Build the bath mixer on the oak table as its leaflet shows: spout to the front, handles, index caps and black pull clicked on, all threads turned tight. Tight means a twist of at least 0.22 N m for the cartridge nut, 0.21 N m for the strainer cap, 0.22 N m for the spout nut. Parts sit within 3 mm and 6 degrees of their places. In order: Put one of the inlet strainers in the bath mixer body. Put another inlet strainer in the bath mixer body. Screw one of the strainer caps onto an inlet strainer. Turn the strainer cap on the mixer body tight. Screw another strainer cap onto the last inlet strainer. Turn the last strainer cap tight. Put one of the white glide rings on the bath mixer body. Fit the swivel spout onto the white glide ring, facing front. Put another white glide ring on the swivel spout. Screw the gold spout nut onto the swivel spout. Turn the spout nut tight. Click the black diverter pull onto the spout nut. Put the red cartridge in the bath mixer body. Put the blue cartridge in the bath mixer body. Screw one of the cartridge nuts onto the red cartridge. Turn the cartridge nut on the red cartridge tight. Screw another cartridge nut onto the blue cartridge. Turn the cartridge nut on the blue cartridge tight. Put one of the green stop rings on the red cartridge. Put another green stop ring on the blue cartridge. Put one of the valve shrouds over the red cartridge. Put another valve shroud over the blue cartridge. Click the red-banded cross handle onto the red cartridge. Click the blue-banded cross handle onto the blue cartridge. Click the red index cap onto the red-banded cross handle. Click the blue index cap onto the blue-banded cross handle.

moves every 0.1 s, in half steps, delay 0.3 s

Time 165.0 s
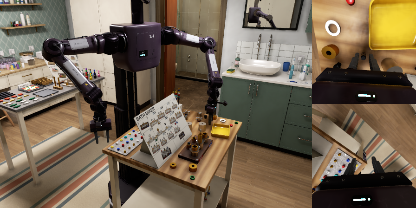C523 R424679535500600501402500478047e374553544 L594698629500600500458500409030e588571676

hold
L499498503500500500496
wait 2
L498486501
L496468498
L491450486
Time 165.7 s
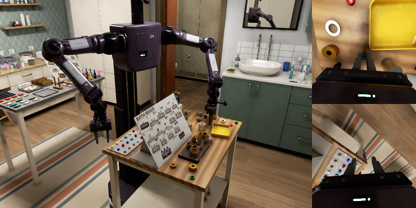C523 R424679535500600501402500478047e374553544 L594698629500600500458500409014e588570676

L482440471
L466442446500498500500
L452454427
L444470410e506502427
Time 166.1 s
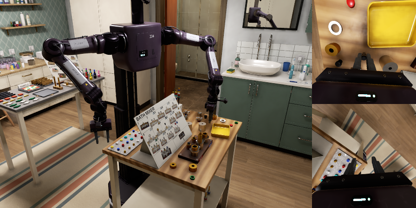C523 R424679535500600501402500478047e374553544 L593690627500600500458500409014e588566679

L442484404e501510412
L440492405e495514409
L439494406e487516404
L439492406
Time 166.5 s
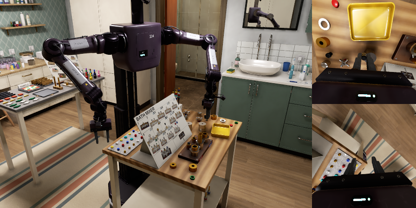C523 R424679535500600501402500478047e374553544 L582681609500600500459500409014e589566665

L439492406
L440496408
L444500410
L452508424
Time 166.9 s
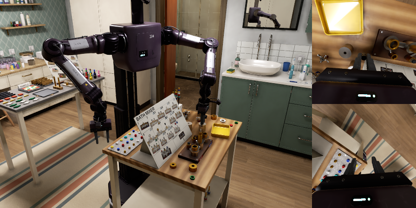C523 R424679535500600501402500478047e374553544 L570680590500600500459500409014e587569649

L464514442
L480518468
R500498504 L491518489
L497512499
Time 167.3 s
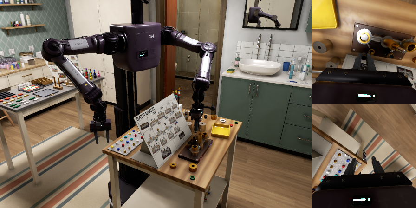C523 R424679535500600501402500478047e373553544 L557681568500600501459501409014e576575628

L502502503
hold
hold
hold
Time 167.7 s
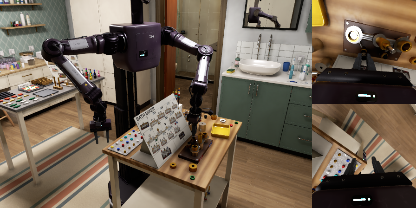C523 R424679535500600501402500478047e373553544 L555684565500600500459500409014e574576626

hold
hold
hold
hold
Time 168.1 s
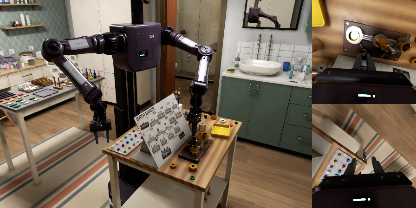C523 R424679535500600501402500478047e373553544 L555684565500600500459500409014e574576626

hold
hold
L502498503
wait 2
L499500503
hold
L504500502
L508500502
L506500501
hold
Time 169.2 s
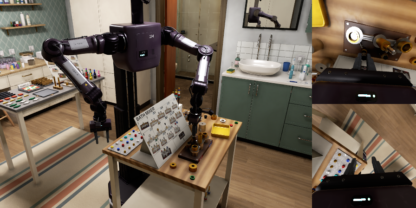C523 R424679535500600501402500478047e373553544 L555684565500600500459500409014e574576626

L499504503
L499508503
L499510503
L499508503
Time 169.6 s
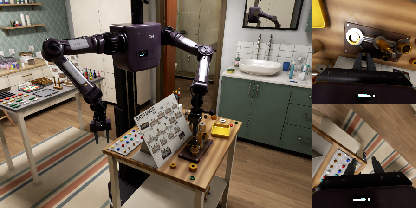C523 R424679535500600501402500478047e373553544 L556685565500600500459500409014e574577626

L499508503
L501508502
L501510502
L499510503
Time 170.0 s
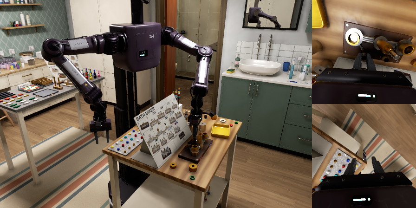C523 R424679535500600501402500478047e373553544 L556687565500600500459500409014e573578625

L500508504
L500506504
L499504503
hold
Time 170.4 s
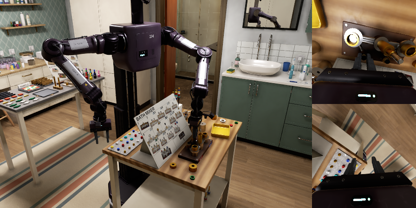C523 R424679535500600501402500478047e373553544 L556689565500600500459500409014e572579625

hold
hold
L499500503500500500513
hold
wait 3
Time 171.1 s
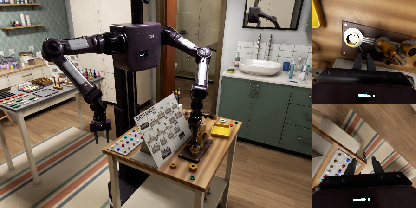C523 R424679535500600501402500478047e374553544 L556690565500600500459500409014e572580625

hold
L502496503
L502486503
L501474506
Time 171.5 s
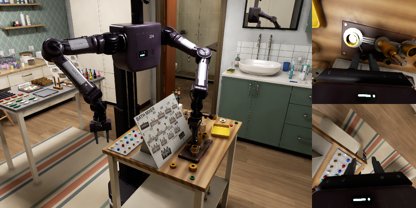C523 R424679535500600501402500478047e373553544 L556690565500600500459500409027e572580625

L505470523500498500500e520478516
L510472546e530476533
L518482574500498500500e540480555
L525492596500498500507
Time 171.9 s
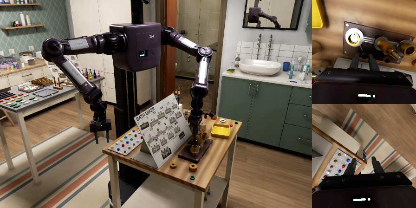C523 R424679535500600501402500478047e373553544 L557686567500600500459500409027e575577627

L527500611500496500500
L527502615498496501512
L527504615500496500500
L527506615501496502505
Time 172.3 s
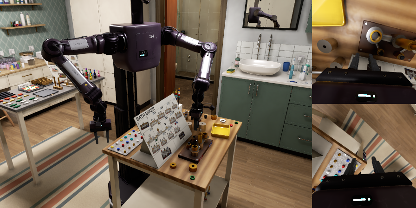C523 R424679535500600501402500478047e373553544 L562684586501600500461500408028e584573644

L527506615501496502500
L527506615500496500500
L527506615500494500500e495478598
L528508617500494500500e487478596
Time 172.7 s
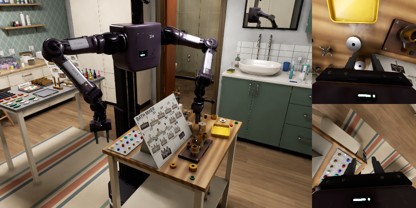C523 R424679535500600501402500478047e373553544 L568685611500600500464500407044e589570667

L529506614500496500500e481474597
L526506613500496500503e469482597
L525508612500496500500e461486595
L527512611
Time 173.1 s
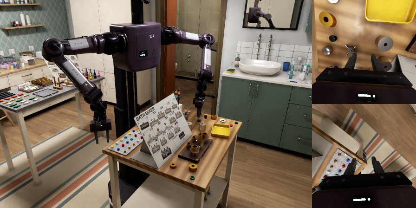C523 R424679535500600501402500478047e374553544 L574686637500600500468500405044e586565690

L525516596500498500500
L519522575
L510524543
L503522519
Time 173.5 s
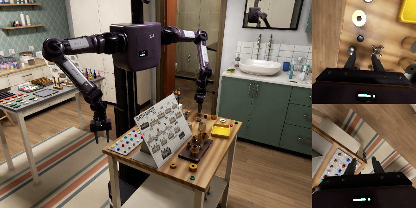C523 R424679536500600501402500478047e374553543 L580689660500600500470500405047e577561708

L500514504
L498504501
hold
hold
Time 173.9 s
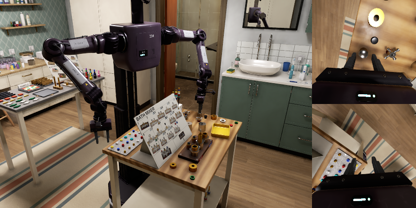C523 R424679535500600501402500478047e374553543 L582694666500600500470500405047e577562708

hold
hold
hold
hold
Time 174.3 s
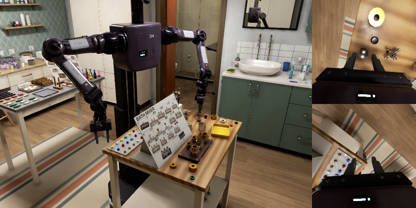C523 R424679535500600501402500478047e374553543 L582694666500600500470500405047e577562708

hold
L497498499
hold
L497500499
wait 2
L498512504
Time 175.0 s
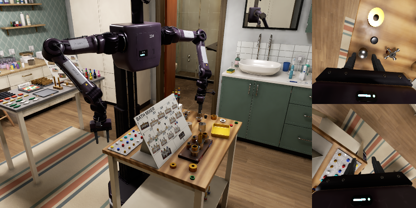C523 R424679535500600501402500478047e374553543 L582694666500600500470500405047e577562708

L496526505
L498528504
L499524503
L498514501
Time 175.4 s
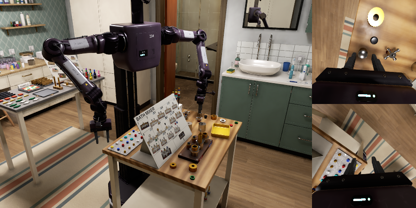C523 R424679535500600501402500478047e374553543 L581696666500600500470500404047e578563706

hold
hold
L498498501500500500480
hold
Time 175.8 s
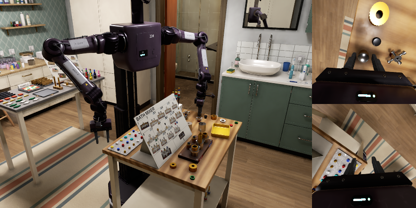C523 R424679535500600501402500478047e374553543 L581700667500600500470500404047e579565704

hold
hold
hold
hold
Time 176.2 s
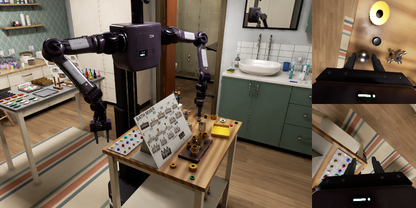C523 R424679535500600501402500478047e374553543 L581700667500600500470500404043e579565704

hold
L498500501499500498495
hold
hold
L497484499500494500500
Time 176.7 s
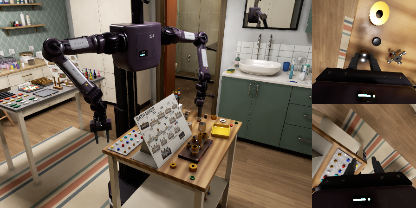C523 R424679535500600501402500478047e374553543 L581700667500600500470500404032e579565704

L496468493500488500500
L488456474500476500500
L476450451500460500500
L467456421500442500500
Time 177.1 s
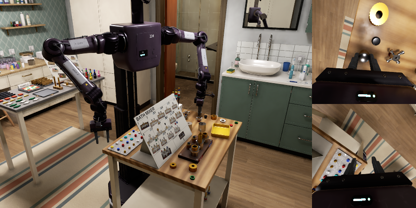C523 R424679535500600501402500478047e374553543 L581697666500600500475500403032e578563706

L457468402501430502500
L455476394501424502500
L454482392500420500500e532530416
L455486394500422500500
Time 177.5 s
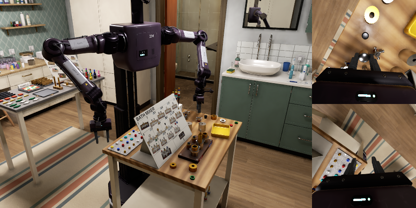C523 R424679536500600501402500478047e374553543 L574688649500600500516500401032e580564702

L455486398500428500500
L459488412500442500500
L466490427500458500500
L477492448498476501500
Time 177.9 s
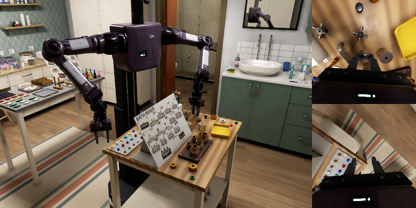C523 R424679535500600501402500478047e374553544 L564684625500600500567500426032e586572683

L488496470
L494498490
L497498499
hold
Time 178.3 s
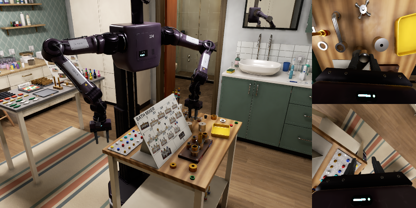C523 R424679535500600501402500478047e374553544 L559683613500600500581500441032e587576673

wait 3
L502500503
hold
hold
L500498504
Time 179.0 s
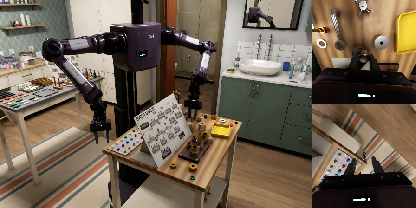C523 R424679535500600501402500478047e374553544 L559683612500600500581500441032e587576671

hold
hold
B503501505
B509502519
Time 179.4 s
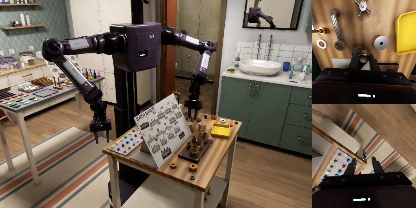C523 R424679535500600501402500478047e374553544 L559683613500600500581500441032e587576672

B516503536
B520504545
B520505542
B513503527
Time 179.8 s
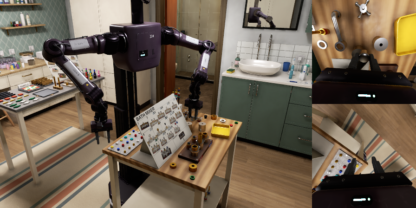C523 R429679533500600501403501474047e382553536 L561682615500600500583500445032e588576676

hold
hold
L484494505501500497500
hold
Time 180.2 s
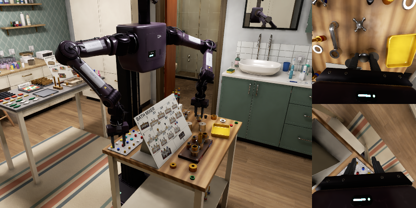C523 R450679525499600501407500464047e397553527 L572683621499600500589501454032e589576684

hold
hold
hold
hold
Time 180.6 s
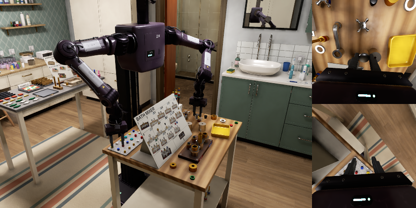C523 R446679526500600501406500465047e396553527 L568682622501600500588500453032e589577683

hold
hold
L494498487500494500500
L493498467500484500500
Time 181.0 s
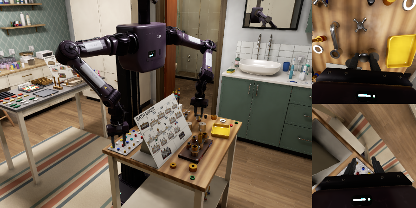C523 R447679526500600501407500464047e396553527 L570683621500600500589500453032e589576683

L487496442500468500500
L479492421500454500500
L472490402500436500500
L470490392500420500500
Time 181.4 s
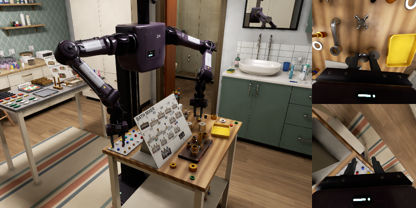C523 R447679526500600501407500464047e396553527 L569682616500600500592500462032e589579677

L469490387499412498500e473530394
R499498503 L469492387499412498500e465524395
L471494390497422499500e457522402
L472500402498434501500e453518409
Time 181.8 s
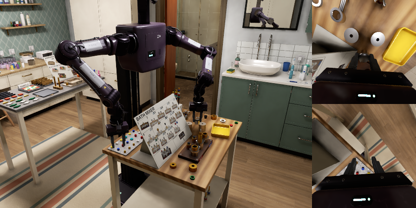C523 R447679526500600501407500464047e396553527 L563681593500600501599500514032e585586655

L480512427500456500500
L486520452499476498500
L493524478
L499524498
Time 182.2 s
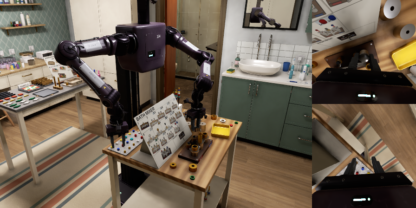C523 R447679526500600501407500464047e396553527 L556681570500600501577500564032e575590636

L502514503
hold
hold
hold
